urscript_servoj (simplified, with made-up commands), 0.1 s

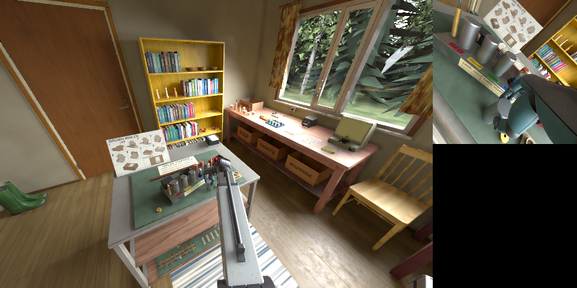R joints 35 89 65 26 -62 -47, 603 -293 84, 0 -1 -100, 100 9 0, 34, tips 15 20 122, 24 68 123, 7 69 123, -8 30 74, -17 31 65. Torso joints 588. Base. Camera 24 113 797, 67 -54 -51, -63 -78 0
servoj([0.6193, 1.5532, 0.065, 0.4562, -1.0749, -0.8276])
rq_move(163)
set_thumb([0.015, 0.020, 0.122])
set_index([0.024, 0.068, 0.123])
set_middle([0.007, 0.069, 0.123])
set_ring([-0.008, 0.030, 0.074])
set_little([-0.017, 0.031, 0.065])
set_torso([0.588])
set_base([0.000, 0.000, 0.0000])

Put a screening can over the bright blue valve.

servoj([0.6196, 1.5614, 0.064, 0.4544, -1.0823, -0.8238])
rq_move(202)
set_thumb([0.017, 0.035, 0.118])
set_index([0.023, 0.060, 0.122])
set_middle([0.006, 0.061, 0.121])
set_ring([-0.008, 0.029, 0.070])
set_little([-0.016, 0.030, 0.061])
set_base([0.000, 0.000, 0.0003])
